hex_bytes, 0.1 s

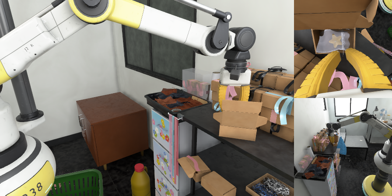R 281 305 630, 0 100 0, -98 0 22, 14. Camera 606, -2 33 94, 100 5 0

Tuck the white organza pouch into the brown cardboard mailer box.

800800800800800800E1F
